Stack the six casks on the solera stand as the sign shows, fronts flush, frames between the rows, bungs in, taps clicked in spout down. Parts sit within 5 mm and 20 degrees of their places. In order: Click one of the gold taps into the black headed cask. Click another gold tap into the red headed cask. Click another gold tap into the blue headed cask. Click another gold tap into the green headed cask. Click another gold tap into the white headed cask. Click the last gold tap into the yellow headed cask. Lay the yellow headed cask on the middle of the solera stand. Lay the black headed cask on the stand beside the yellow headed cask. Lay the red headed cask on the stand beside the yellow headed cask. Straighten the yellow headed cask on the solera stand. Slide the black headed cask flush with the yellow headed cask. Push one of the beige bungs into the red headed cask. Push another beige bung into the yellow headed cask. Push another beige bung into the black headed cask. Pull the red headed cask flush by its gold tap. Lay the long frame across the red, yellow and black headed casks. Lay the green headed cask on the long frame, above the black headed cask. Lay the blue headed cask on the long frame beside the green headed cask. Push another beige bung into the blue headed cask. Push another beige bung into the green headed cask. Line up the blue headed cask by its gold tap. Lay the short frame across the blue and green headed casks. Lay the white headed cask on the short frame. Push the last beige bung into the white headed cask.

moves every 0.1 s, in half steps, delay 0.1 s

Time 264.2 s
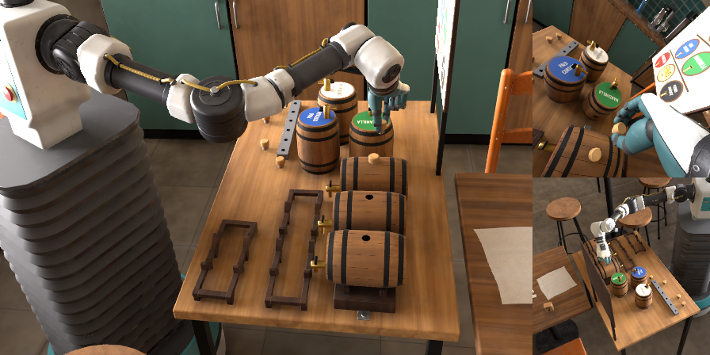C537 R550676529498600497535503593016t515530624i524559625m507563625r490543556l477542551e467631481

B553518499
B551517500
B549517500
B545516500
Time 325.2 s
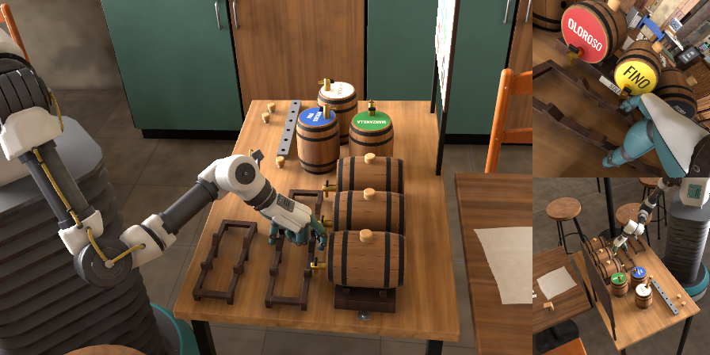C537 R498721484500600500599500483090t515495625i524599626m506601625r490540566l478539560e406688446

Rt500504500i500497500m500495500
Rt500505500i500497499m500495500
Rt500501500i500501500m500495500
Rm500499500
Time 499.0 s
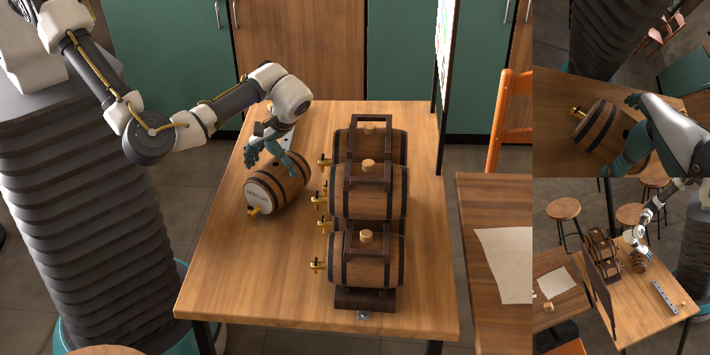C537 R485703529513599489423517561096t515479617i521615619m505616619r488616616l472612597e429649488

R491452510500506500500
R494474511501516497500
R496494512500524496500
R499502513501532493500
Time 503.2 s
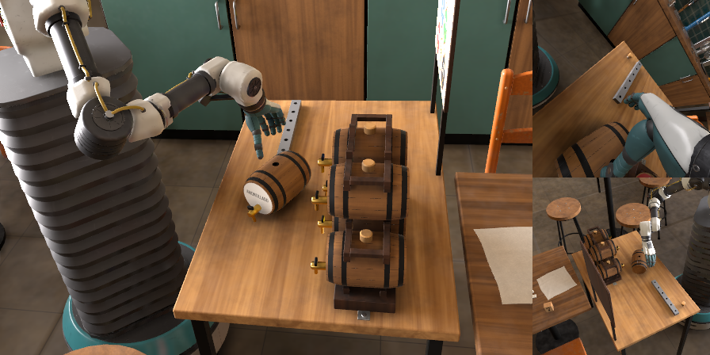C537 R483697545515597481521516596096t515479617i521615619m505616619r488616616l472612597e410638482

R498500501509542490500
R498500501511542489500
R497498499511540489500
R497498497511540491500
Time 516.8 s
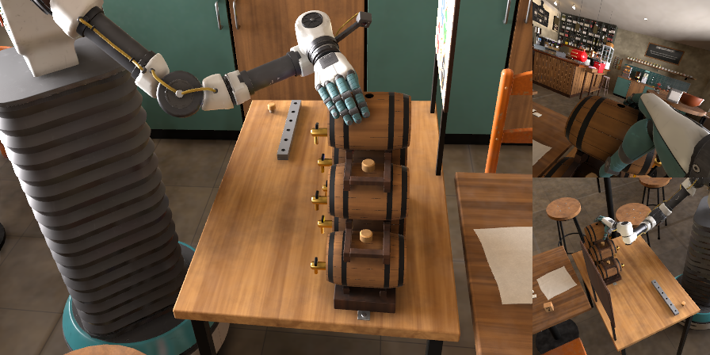C537 R534645487537577448490448415096t515476617i521616617m503616620r488615617l472614595e442644521

Rt499501500l500501499
Rt502504502l500497503
Rt500503501
hold
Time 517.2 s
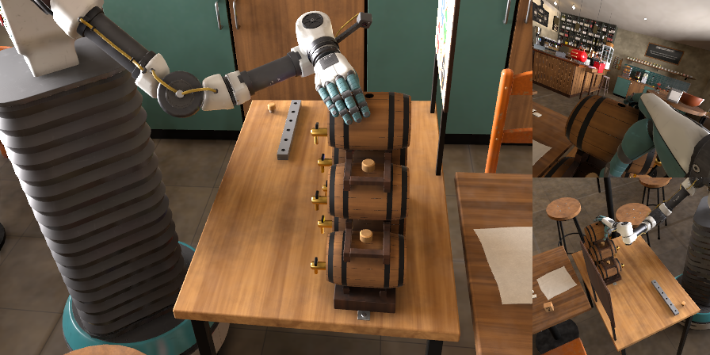C537 R534645487537577448490448415096t516478618i521614619m504616620r487616617l472613596e442644521

R497496503t499501500
hold
hold
hold
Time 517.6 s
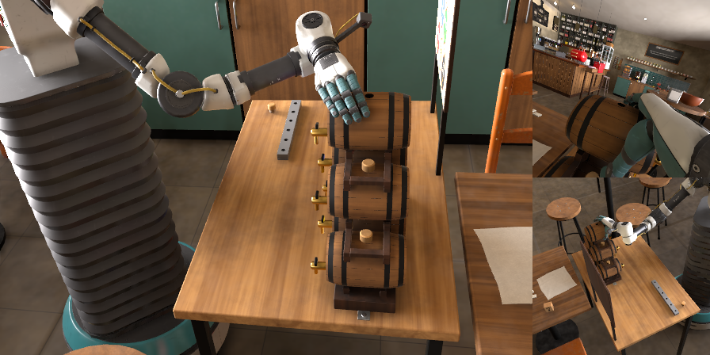C537 R534645487537577448490448415096t515479618i521614619m504616620r487616617l472613596e442644521

R488478514
R480460524
R474448532
R474448532
R475448534
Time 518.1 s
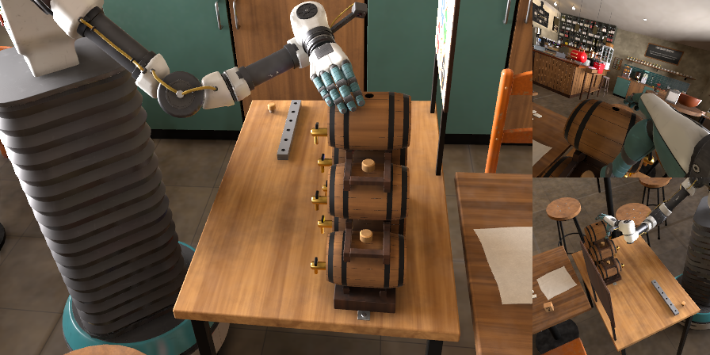C537 R531638491538577448490448415096t515479618i521614619m504616620r487616617l472613596e442644522

R474448532
R474448532
R476452530
R483466522
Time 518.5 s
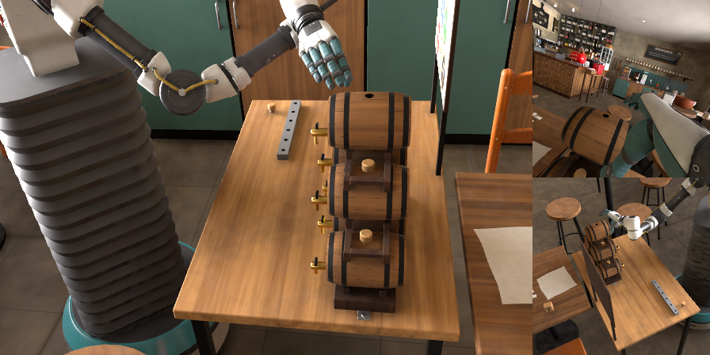C537 R527630496537577448490448415096t515479618i521614619m504616620r487616617l472613596e443644524

hold
hold
hold
hold
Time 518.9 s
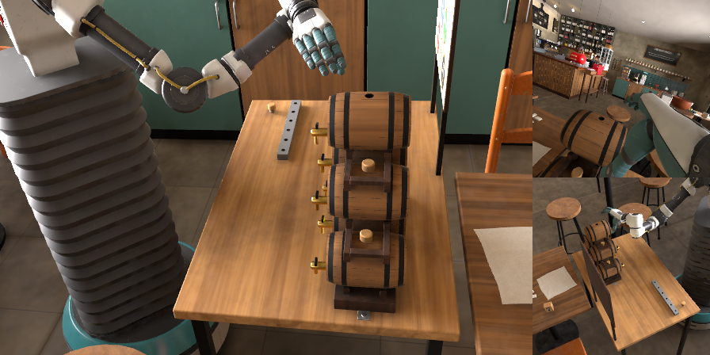C537 R526627499537577448490448415096t515479618i521614619m504616620r487616617l472613596e444644526

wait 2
Rt500501501i500499501m500499501r500499500
Rt500503503i501496503m501497502r500477503l500492505
Rt500506504i502493504m502494503r501441490l503461511
Rt500508504i502493504m502492504r502432465l506433492
Rr502451449l506437463
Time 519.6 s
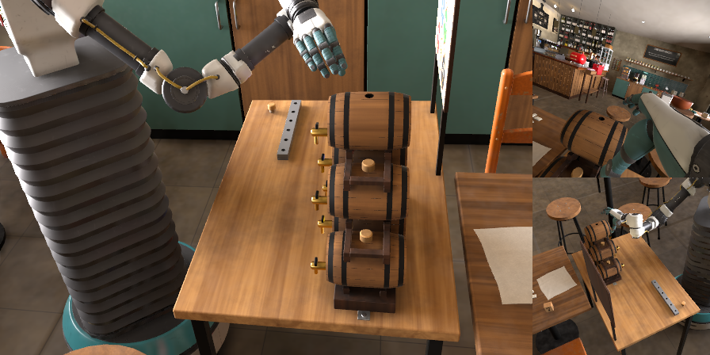C537 R525626499537577448490448415096t515481620i522611622m505613622r488589619l473601603e444644526

Ri501497501m501496502r501481463l503465454
Rr501496485l501493472
Rr500500497l501500492
Rr501500498l501500498
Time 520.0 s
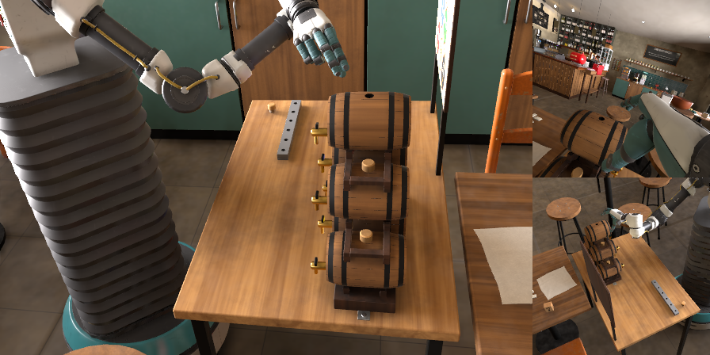C537 R525626499537577448490448415096t515488623i524605624m507606625r490540571l478539563e444644526

hold
Rr500500498
Rr500500498l500500498
Rr500500498
Rr500500498
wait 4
R497502514500490504500t500514501i500488501m500491500
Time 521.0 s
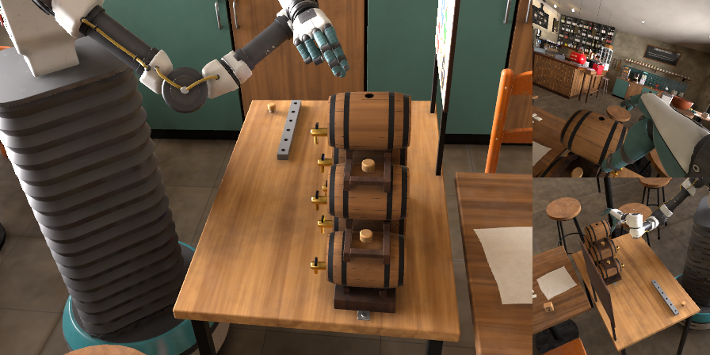C537 R525626499537577448490448415096t515488623i524606624m507606625r490540567l479539560e444644526

R496506528499480509500t500518501i500483501m500487500
R496514543499470513500t500516501i500485501m500487500
R497514549498464516500t500514500i500487500m500487500
R497518555499460518500t500514500i500487500m500488500
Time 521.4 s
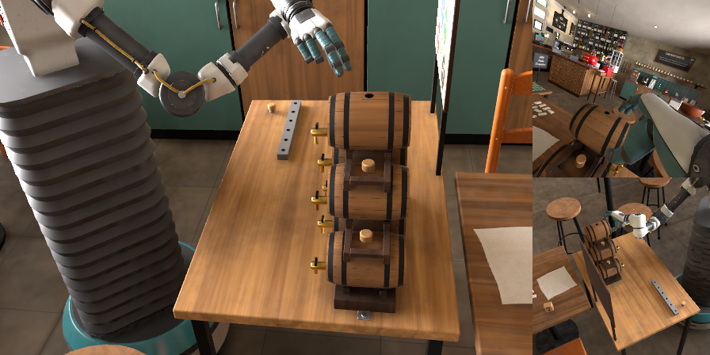C537 R525629505539579453505447415071t515505624i524589625m507593625r490540567l479539560e442646526

R497518555499460518500t500512500i500488500m500488500
R497520555499462518500t500510500i500490500m500488500
R497520555499462518500t500502500i500495500m500489500
R497520555499460518500t500502500i500497500m500495500
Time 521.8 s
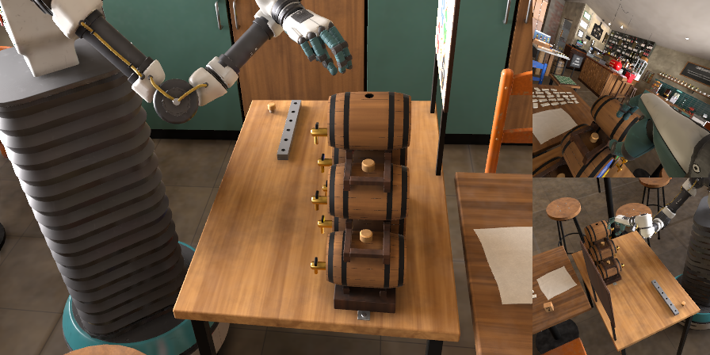C537 R525634517540584464536449422041t515519624i524574625m507576625r490540567l479539560e436652527

R498518557499460518500t500502500m500496500
R496520558498460516500i500498500m500499500r500500499
R496518558498460516500i500499500m500498500
R495520556498460516500t501503500i500498500
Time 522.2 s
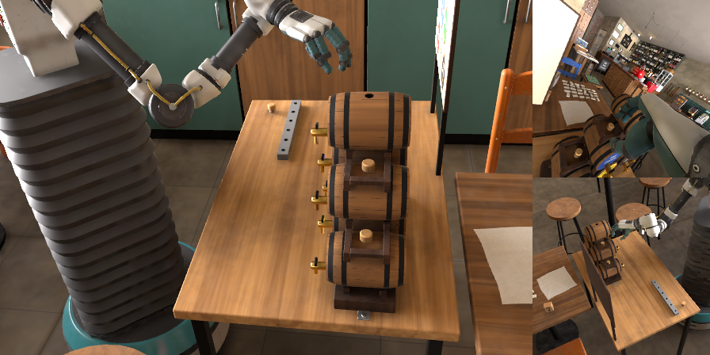C537 R525638527539588472558453434037t515521624i524572625m506573625r490540566l479539560e434654529

R497520555498460516500t500499500i500501500m500501500
R498520557498460516500t500500501i500501500m500500501
R496520558498460516500t500499500i500501500
R494520559498460516500m500499500
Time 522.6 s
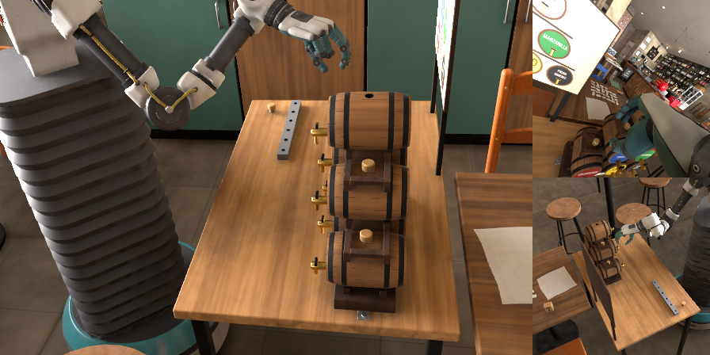C537 R525643539535592481581461456037t515521625i524573625m506573626r490540566l479539560e431657532

R496522558498460516500
R496522558498460516500
R496522558498460516500
R494520559497458514500
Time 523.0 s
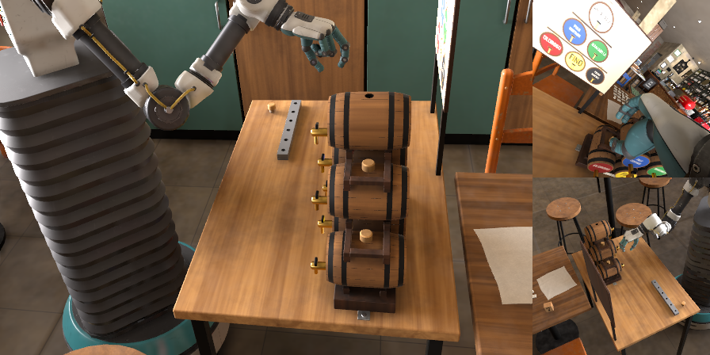C537 R524648549529595487592469477036t515521624i524573625m506572625r490540566l479539560e430658534

R495522561497458514500
R494522559497460514500
R494522559497460514500
R494522559497460514500
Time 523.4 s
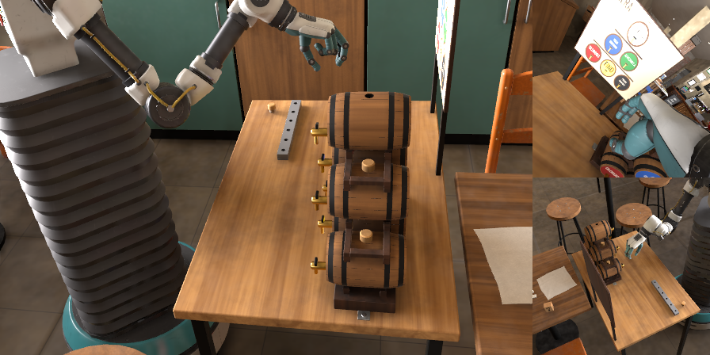C537 R523652560522597492597478503036t515521624i524573625m506572625r490540566l479539560e430658537

R492524560499458513500
R492524560499458513500
R492524558499460513500
R490524558497460514500
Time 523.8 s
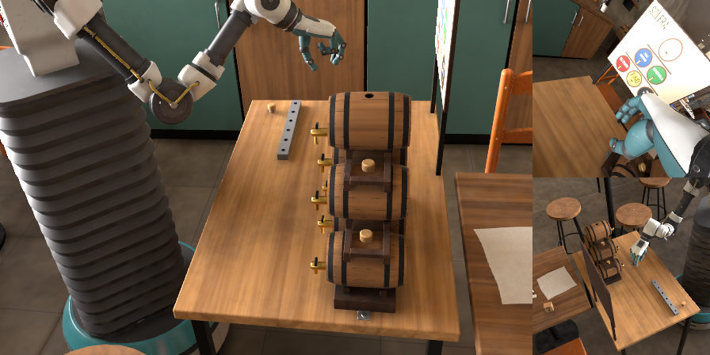C537 R522658573514599496593488533036t515521624i524573625m506572625r490540566l479539560e431658542

R490524558499458513500
R488524559499458513500
R488528559498458512500
R486528560498458512500
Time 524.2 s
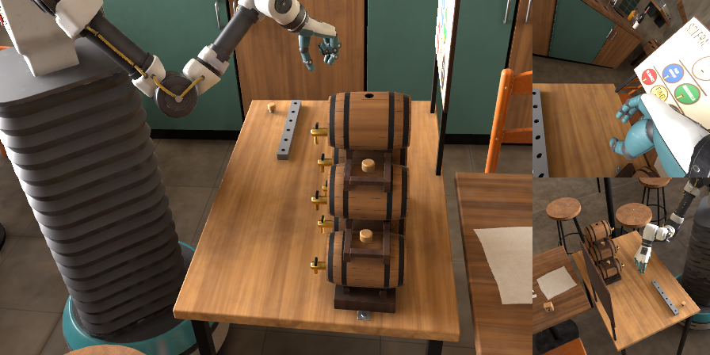C537 R519664584506600497581497558036t515521624i524573625m506572625r490540566l479539560e433656548

R483528559500458511500
R482528560499458509500
R479530559499460509500
R475532560499458507500
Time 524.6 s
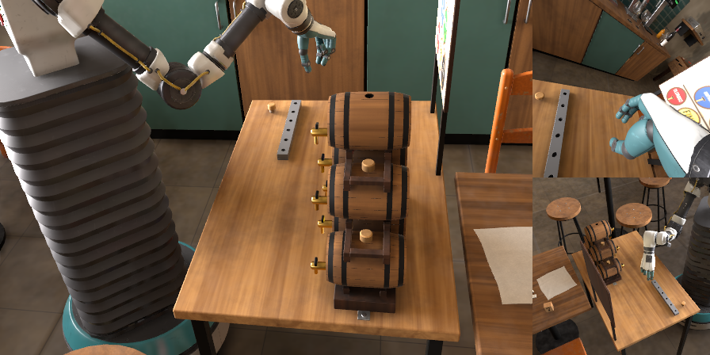C537 R516671596500600497562502578036t515521624i524573625m506572625r490540566l479539560e435654555

R472534562499458507500
R468536563500458506500
R463538563500458506500
R460540560502458504500
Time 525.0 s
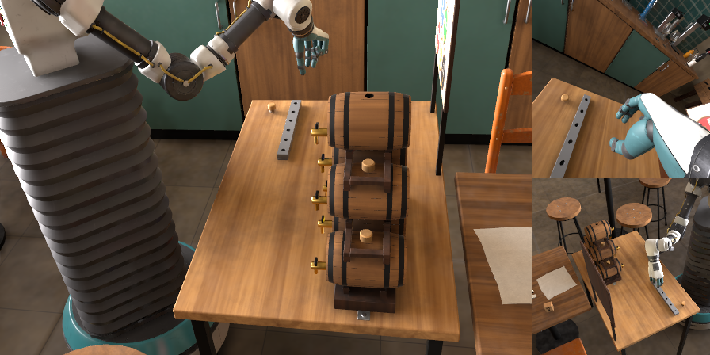C537 R511677606496600496541505591036t515521624i524573625m506572625r490540566l479539560e435653560

R456542560503456501500
R450544562503456501500
R447546561502458499500
R445550560504458498500
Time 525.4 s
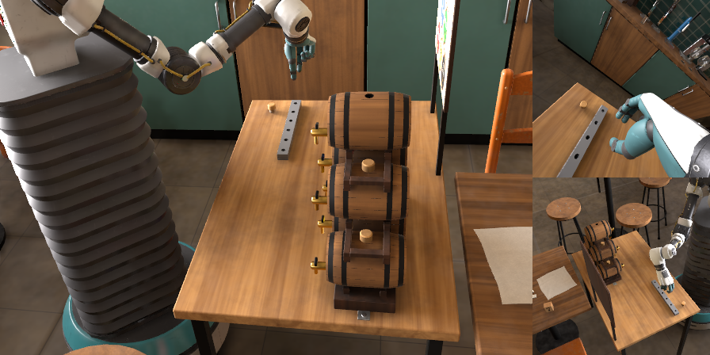C537 R503686617496600496513504599036t515521624i524573625m506572625r490540566l479539560e433653568

R442556559504458498500
R441554557504458498500
R441548555506458498500
R443544550506460498500
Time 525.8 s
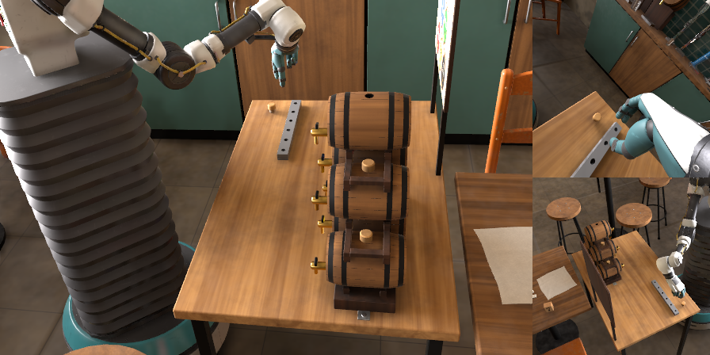C537 R491698630498600498481502598036t515521624i524573625m506572625r490540566l479539560e427652577

R447544544506464498500
R463548531503476497500
R480550515
R494534502500498500500
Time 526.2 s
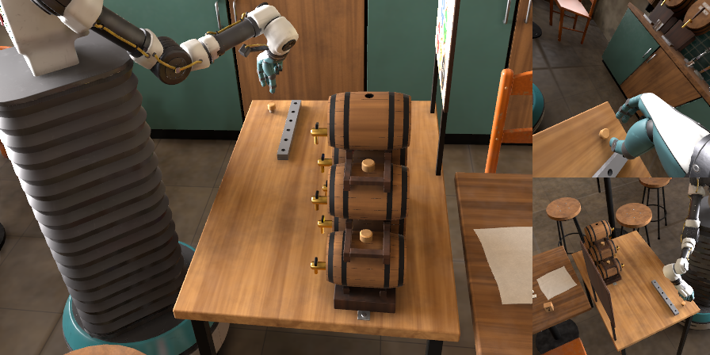C537 R484708636500600500464500593036t515521624i524573625m506572625r490540566l479539560e425652581

hold
R500498500
hold
hold
R501516502499500498500
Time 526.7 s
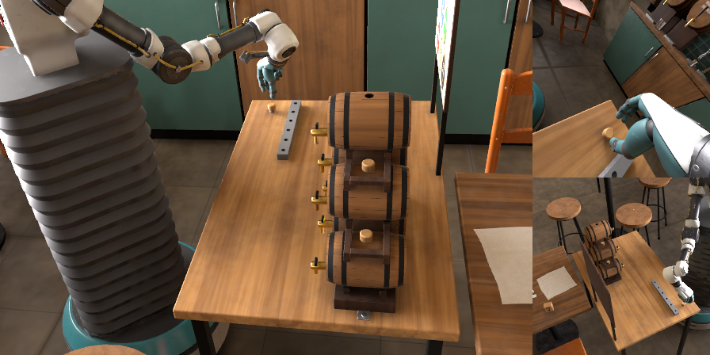C537 R484710636499600500464500593036t515521624i524573625m506572625r490540566l479539560e426651581

R503536503
R503548501
R500546500
R498536501
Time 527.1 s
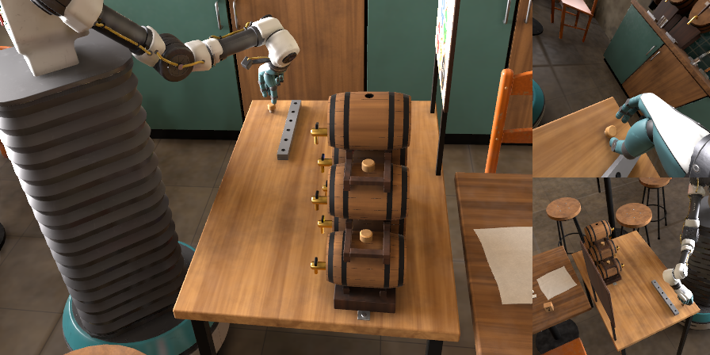C537 R484717636500600500464500593036t515521624i524573625m506572625r490540566l479539560e428649581

R496520502
R496508502
hold
hold
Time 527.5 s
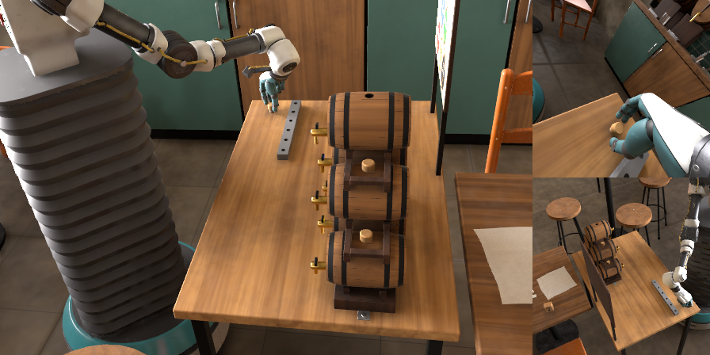C537 R484722636500600500464500593036t515521624i524573625m506572625r490540566l479539560e429648581

Rt500504500i500495500m500495500
hold
Rt500504500i500495500m500495500
Rt500504500i500495500m500495500
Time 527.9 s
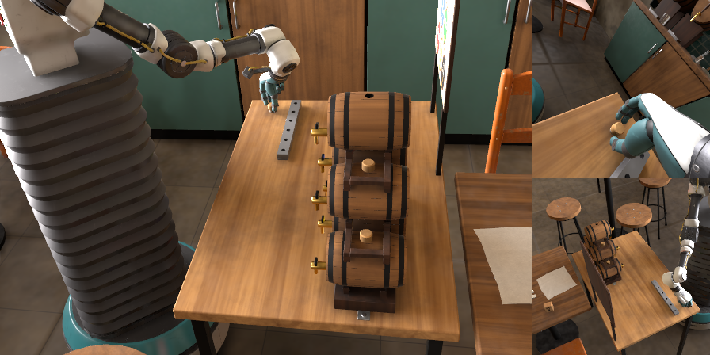C537 R484722636500600500464500593029t515524624i524568625m506568625r490540566l479539560e429648581

Ri500495500m500495500
Rt500504500i500495500m500495500
Rt500504500i500495500m500495500
Rt500501500i500495500m500495500
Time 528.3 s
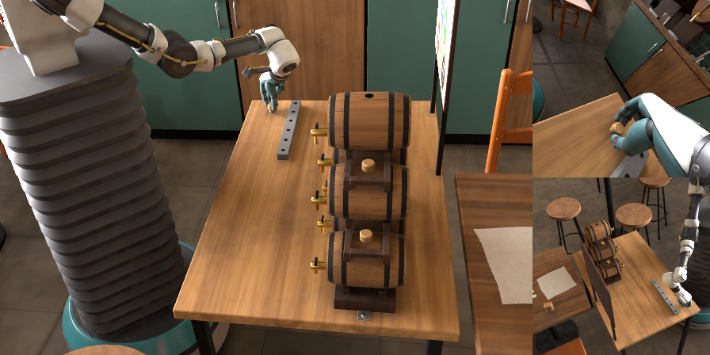C537 R484722636500600500464500593020t515528624i524563625m506562626r490540566l479539560e429648581

Rt500502499i500499499m500499499
Rt501509498i499497499m500497498r500500499l500501499
Rt501516496i499495498m499495497r500500497l501500497
R498496501t501517496i499493498m499493497l501500497
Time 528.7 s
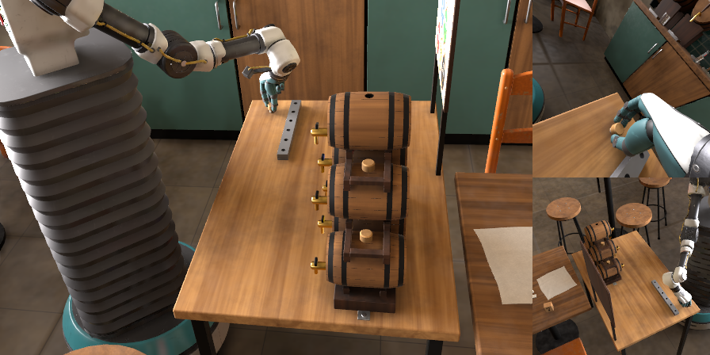C537 R484722636500600500464500593018t515528624i524562625m507561625r490540565l479539559e429648581

Ri499492498m499492497r500500497l501501497
Ri498491497r500500497l501500497
Rm500492497r500500497l500500498
Rr500500497l500500498
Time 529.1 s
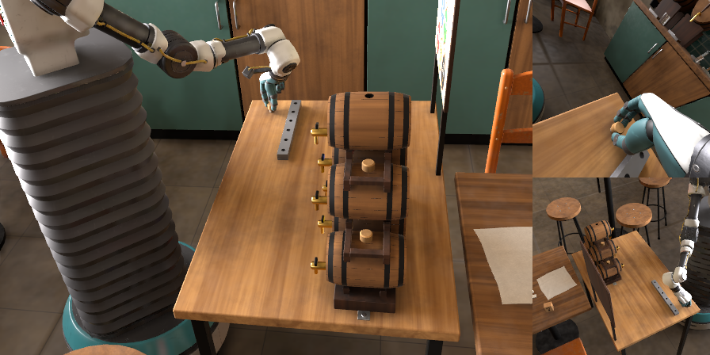C537 R484722636500600500464500593016t515530624i524562626m506561625r490540562l479540556e429648581

hold
Rr500501497l500501498
hold
hold
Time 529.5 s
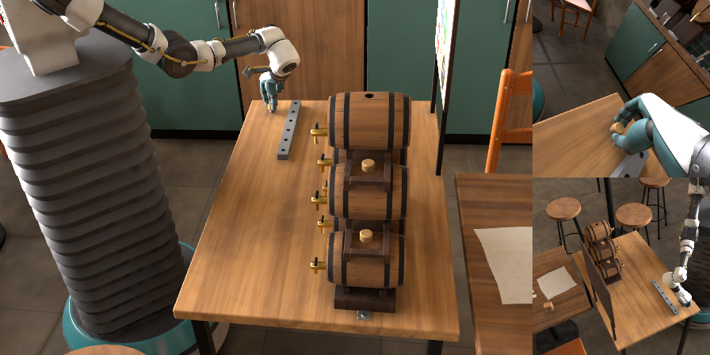C537 R484722636500600500464500593016t515530624i524561625m506560625r490540558l479540553e429648581

R498498501r499501499l500501499
hold
hold
Rt501515495r500501499l500501499
hold
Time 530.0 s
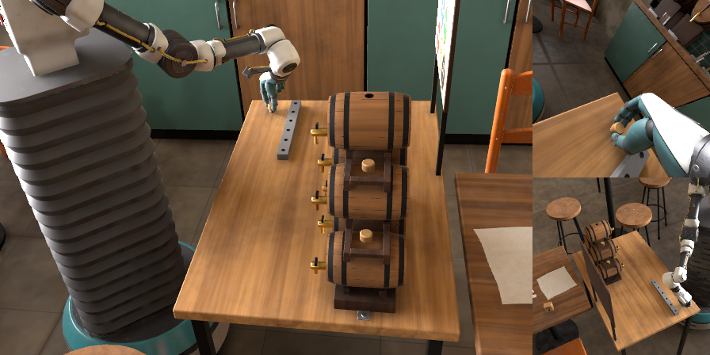C537 R485722637500600500464500593016t515530624i524561625m506560625r490542557l478541552e430648582

hold
R497472499
R500446496
R511434480498504501500
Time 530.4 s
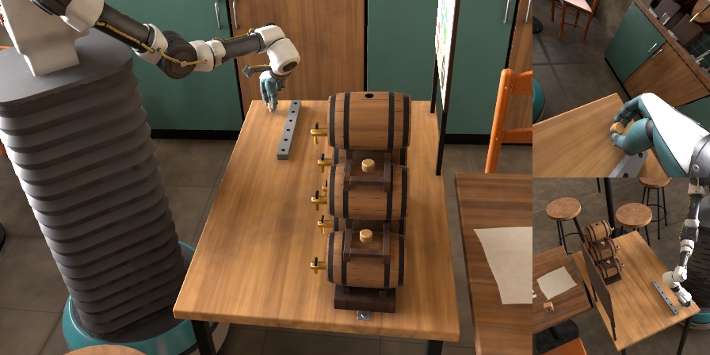C537 R485719636500600500464500593016t515530624i524561625m506560625r490542556l478542551e429649581

R523438458497508503500
R537440433498514505500
R546436418498518505500
R549434410498520505500
